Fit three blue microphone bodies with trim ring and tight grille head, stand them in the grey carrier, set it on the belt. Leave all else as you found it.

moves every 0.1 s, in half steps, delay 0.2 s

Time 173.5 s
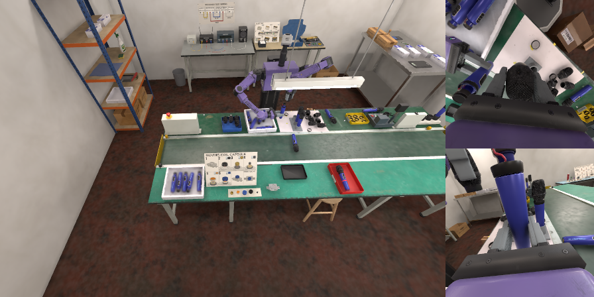C551 R642829627599501511511500401036e531790669 L657803651501600501584499554052e731727683

L453452399499392498500e392474500
L458466402500400500500e390480500
L473482418498420501500e405486504
L486494437498442501500e429490506
L498502463e458494506
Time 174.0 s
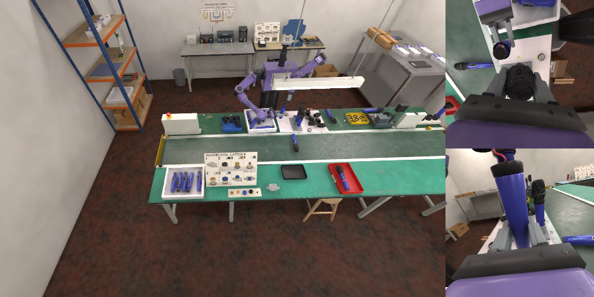C551 R642829627599501511511500401036e531790669 L649790634500600504525496597052e713720684

L503504481498484501500
L502502493
hold
hold
L482502503
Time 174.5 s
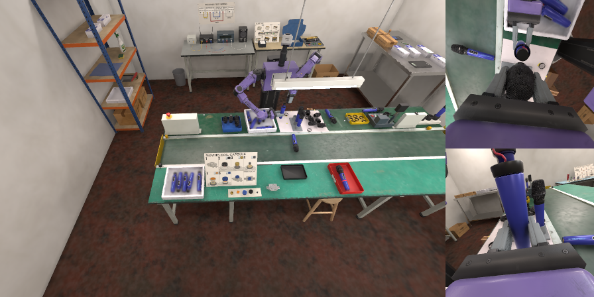C551 R642829627599501511511500401036e531790669 L648790625499600503499497600052e704719685

L466504504
L453508503e452504499
L455510502e451504502
L469514500
L484516502
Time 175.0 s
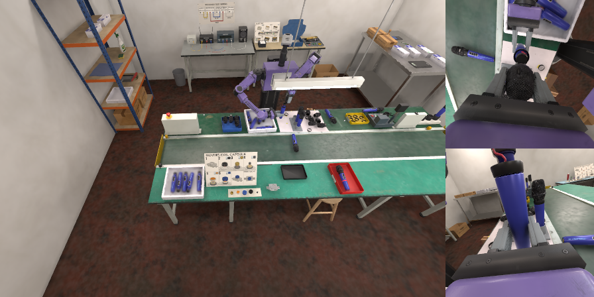C551 R643829627599501511511500401036e531790669 L644790626499600503498497600052e700719685

L496518501500500500500
L502518501
L502514501
hold
hold
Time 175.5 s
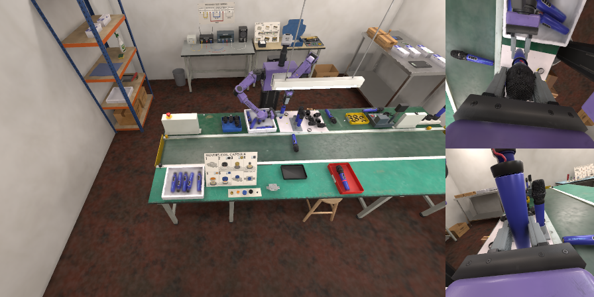C551 R642829627599501511511500401036e531790669 L640793626499600503498497600052e696720685

L500500500
L500500500
hold
L500504500
L498512501
L498520501
L500524500
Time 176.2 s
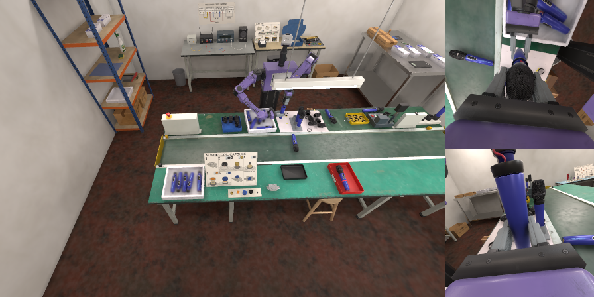C551 R642829627599501511511500401036e531790669 L640794626499600503498497600052e695720684

L500524500
L500522500
L501520502
L501516502
L502514501
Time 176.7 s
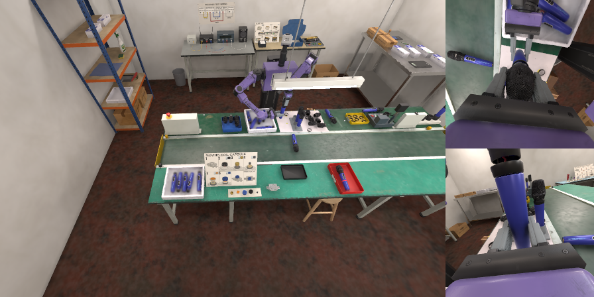C551 R642829627599501511511500401036e531790669 L640799625500600503498497600052e695721684

L502514501
L502514501
L501514502
L501514502500524500500
L499512502501566502500e526518474
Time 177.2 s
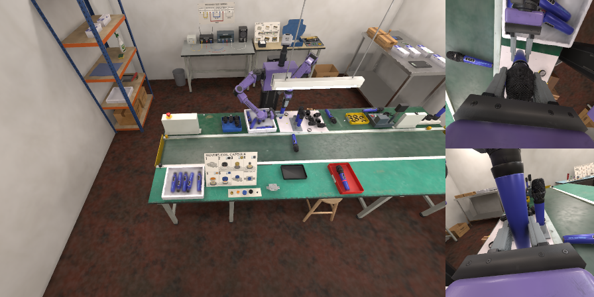C551 R642830627599501511511501401036e531790669 L640801625499600502499498600052e695721683

L499512502501610502500e541528461
L499512502501636504500e549536453
L502508499501646504500e550540455
L502506499499648504500e550542455
L501506502499650504500
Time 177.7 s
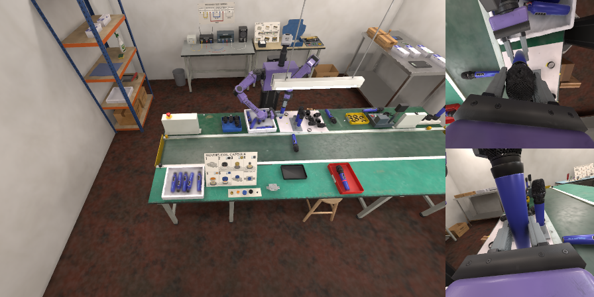C551 R642830627599501511511500401036e531790669 L640802626500600502542498591052e699724679

L501506502499650504500e544548456
L501506502499650504500
L502506499499650504500e537556461
L502506499499650504500
L502506501499650504500e529562463
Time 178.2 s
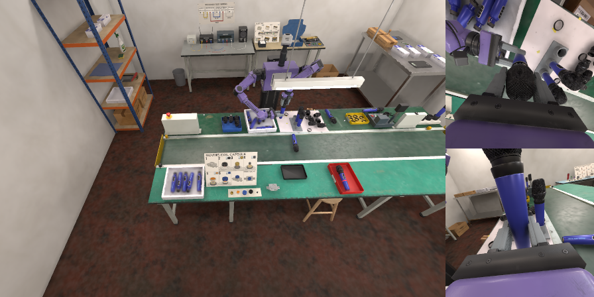C551 R642830627599501511511499401036e531790669 L640802626499600502599500514052e708732672

L502506501499650504500
L501506502499650504500e522562467
L500506500499650504500
L500506500501650504500e515564471
L500506500501648504500
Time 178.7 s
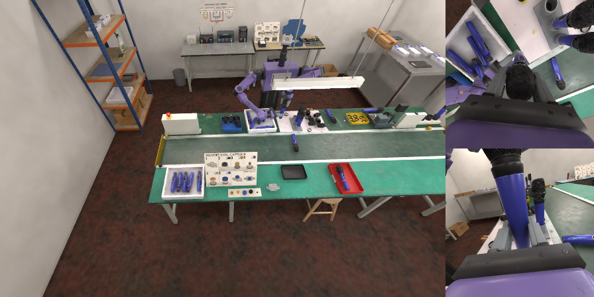C551 R642830627599502511511500401036e531790669 L640802626499600502565502424052e714742665

L502506501501648504500e511568474
L502506501501650504500
L502506501501650504500e504570478
L502506499501650504500
L502506499501650504500e497570482
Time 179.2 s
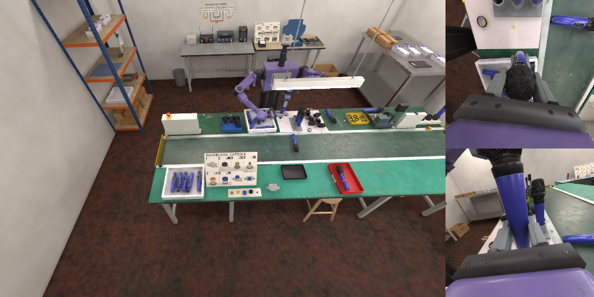C551 R642830626599501511511501401036e531790669 L640802626499600502471502404052e716753660

L502506499501650504500
L502506499501650502500e488566487
L502506499499650502500
L502506499499650502500
L502506499499650502500
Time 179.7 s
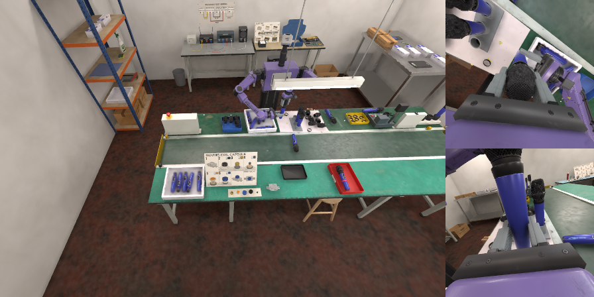C551 R642830626599501510510501401036e531790669 L640802626499600503404500473052e715765657

L502506499499648504500e488536495
L501506498499650504500e493524498
L499506498499650504500e500510500
L500504500499650504500e500506500
L500504500499650504500
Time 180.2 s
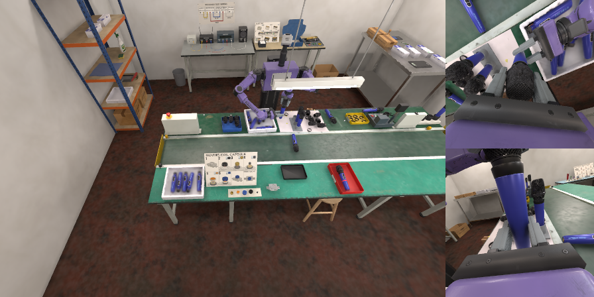C551 R642830626599501510510501401036e531790669 L640802626500600503425498567052e713774656

L500504500499650504500
L500506500501650504500
L500506500501626504500
L500506500502582501500
hold
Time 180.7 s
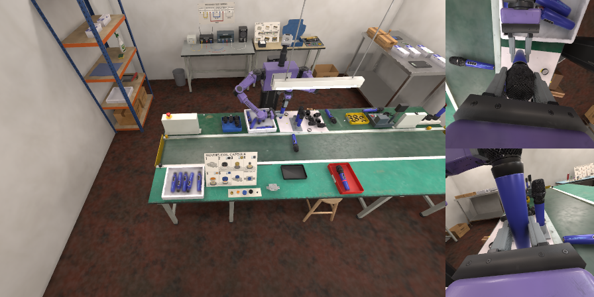C551 R642830627599500511511501401036e531790669 L640802626500600502516499599052e712777656

L501504502502514499500
hold
hold
L501506502502502499510
L501506502502500499509
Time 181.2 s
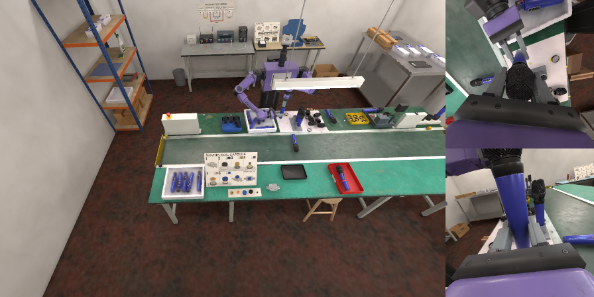C551 R642830627599500511511501401036e531790669 L640802626499600502550499587052e711780656

L500502500502494499500
L500500500500456500500
L500498500499414498500
L500500500499378498500e521460502
L500498500501362498500
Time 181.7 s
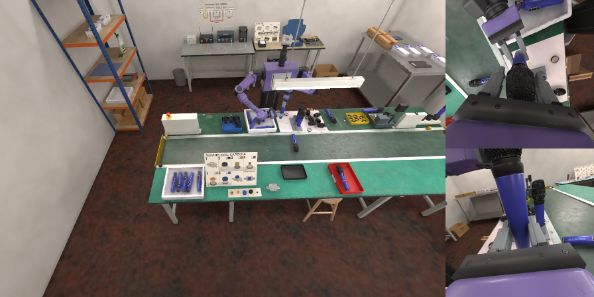C551 R642829627599501511511500401036e531790669 L640803626500600503546498589061e711780656

L500498500501358498500e518448505
L500500500501356498500
L500500500499356498500e515446508
L500498500499356498500
L500498500499356498500e512446511
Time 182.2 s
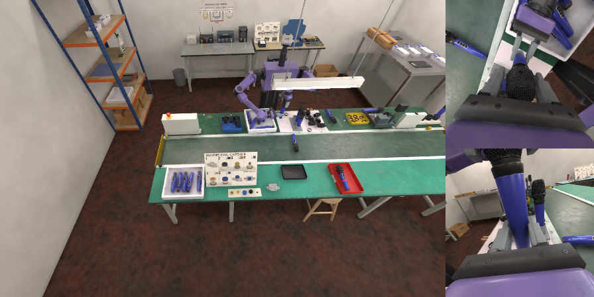C551 R642830627599501511511500401036e531790669 L640803626499600503461497592061e714771656

L501498502501356498500
L499498502501356498500e502442514
L498498501501356498500
L500500500499356498500e499444517
L500500500499356498500
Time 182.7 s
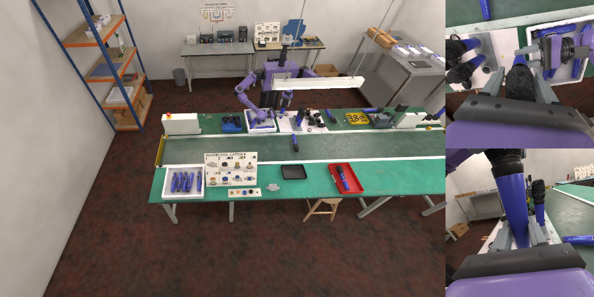C551 R642829627599501511511500401036e531790669 L640803626499600502402499519061e716759659

L501500502499356498500e495446520
L500498500501356498500
L500498500501356498500
L500498500501356498500e482444526
L500498500501356498500
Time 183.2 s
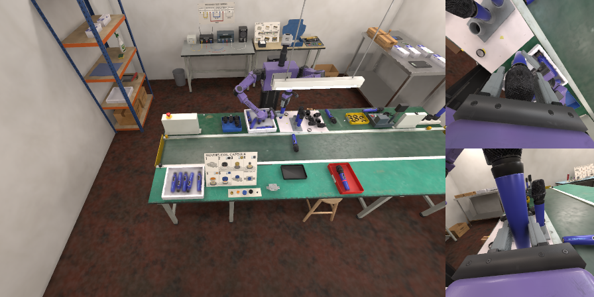C551 R642829627599501511511500401036e531790669 L640803626499600501429500430061e715748662

L502498501501356498500e479450529
L502500501501356498500
L502500501501354498500e472450533
L500500500501354498500
L500498500499356498500e466454533
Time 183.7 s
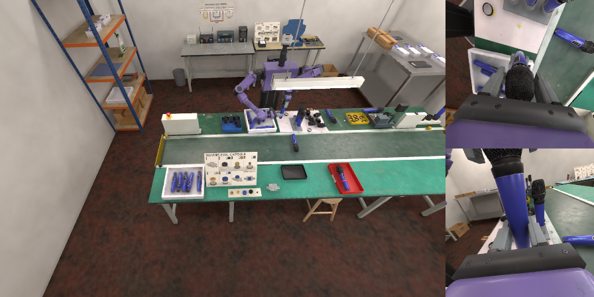C551 R642829627599501511511500401036e531790669 L640803626500600501519501402061e711737668

L500498500499356498500
L500498500501356498500
L500500500501356498500e457462537
L500498500501356498500
L500498500501356496500
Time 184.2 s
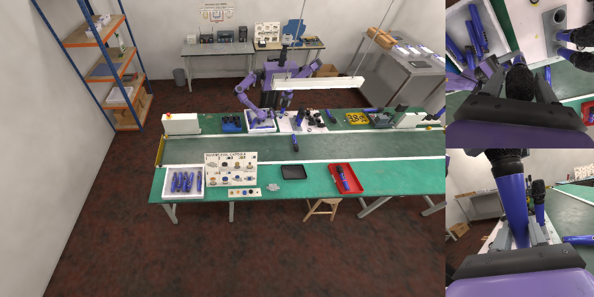C551 R642829627599501511511500401036e531790669 L640803626500600502592501461061e704728675

L500498500501356498500e451472539
L500500500501356498500
L500500500499358498500
L500500500499376498500e457486533
L500498500499400498500e473492522
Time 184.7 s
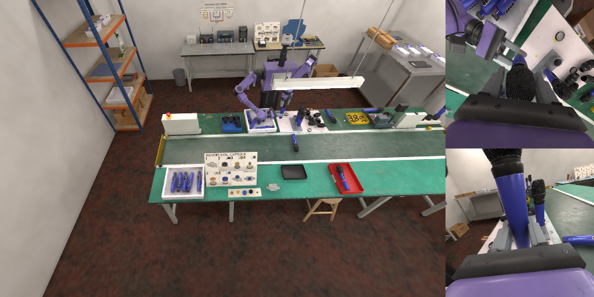C551 R642829627599501511511500401036e531790669 L640803626500600503584499555061e695721682

L501498502499436498500
L501500502500466500500
hold
L502500499500498500460
L500500500500500500460
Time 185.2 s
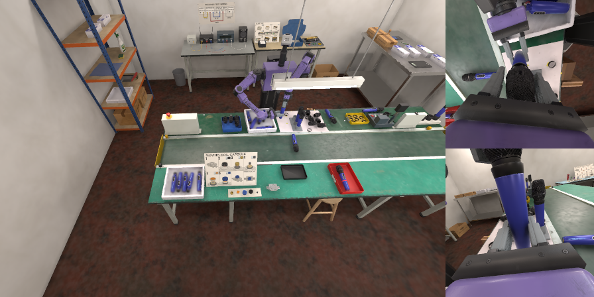C551 R642829627599501511511500401036e531790669 L640803626499600502534498594061e689719687

L500498500500500500460
L500500500500500500490
L500500500500500500490
L500500500500500500490
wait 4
L502500499500546500500
L500500500499592502500e538510473
L502500499499632502500
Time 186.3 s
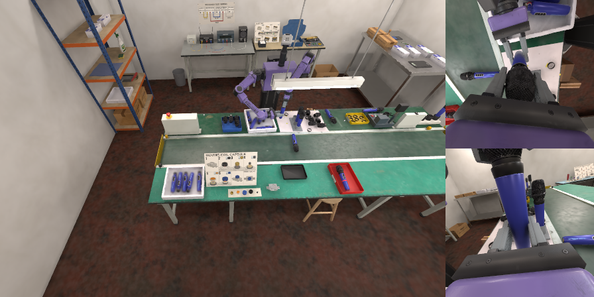C551 R642829627599501511511500401036e531790669 L640803626499600503533498594052e689720687

L502500499499646504500
L502500499499648504500e558528456
L501500502499650504500
L500500500499650504500e556540455
L500498500499650504500
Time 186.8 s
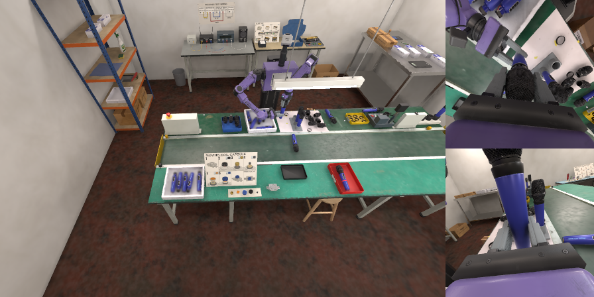C551 R642829626599501510510500401036e531790669 L640803626500600502589499546052e697722681

L500500500501650504500
L500500500499650504500e544548458
L498500501499652504500
L498500501500652506500e540556459
L500500500502650506500
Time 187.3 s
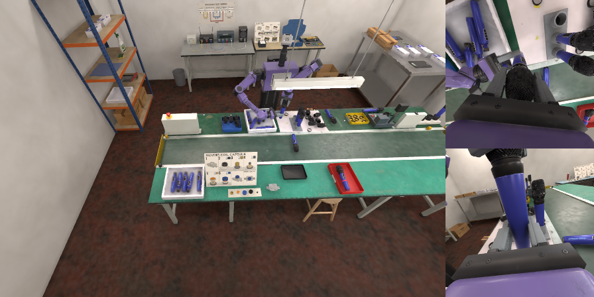C551 R642829627599501511511501401036e531790669 L640803626500600502586501448052e706730673

L500500500502650506500e531560464
L501500502501650504500
L499500502501652504500e522564467
L499500502501652504500
L499500502503650503500e513566471
